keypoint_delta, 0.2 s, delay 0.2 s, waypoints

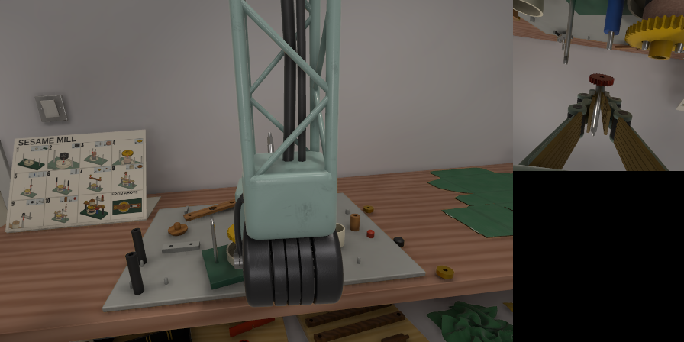R 24 188 571, 1 7 100, -100 2 0, 12. Base. Camera 372, -2 30 95, 100 6 0

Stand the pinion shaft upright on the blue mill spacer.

R502548452491447498500446498 B500499500
